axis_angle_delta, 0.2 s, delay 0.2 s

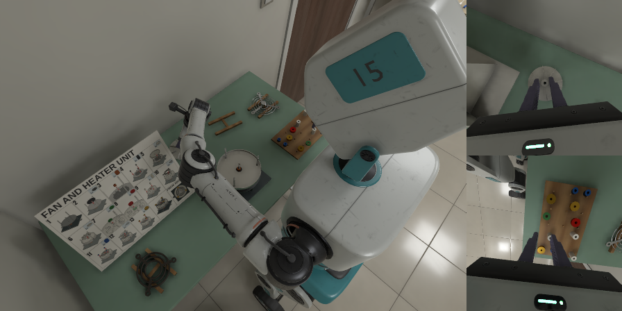R 292 -359 895, 0 0 -100, 100 0 0, 33. L 667 97 871, 35 23 -91, 56 -83 0, 26. Camera 59 388 1809, 37 -37 -85, -71 -71 0

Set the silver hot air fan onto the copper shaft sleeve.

right position: 0.0 0.0 0.0
left position: 0.0 0.1 -2.4; rotation: -0.97 -0.20 -0.15 0.1
